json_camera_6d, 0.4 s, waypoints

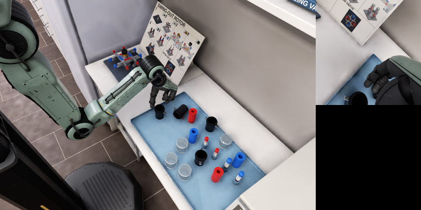R 8 -16 1066, -21 75 63, 72 -32 62, 66, tips 19 14 149, 31 98 150, 8 99 150, -13 49 79. Base. Camera 949, -2 -62 -79
{"arm": {"position": [0.008, -0.016, 1.066], "rotation": [-0.665, -0.580, 0.470, 0.718, -0.322, 0.617], "gripper": 0.066, "thumb": [0.019, 0.014, 0.149], "index": [0.031, 0.098, 0.150], "middle": [0.008, 0.099, 0.150], "ring": [-0.013, 0.049, 0.079]}, "base": [0.000, 0.000, 0.000]}

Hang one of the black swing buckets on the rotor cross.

{"arm": {"position": [0.009, 0.015, 1.106], "rotation": [-0.671, -0.571, 0.473, 0.715, -0.330, 0.616], "gripper": 0.066, "thumb": [0.019, 0.013, 0.149], "index": [0.031, 0.098, 0.150], "middle": [0.008, 0.099, 0.150], "ring": [-0.013, 0.049, 0.079]}, "base": [0.000, 0.000, 0.000]}
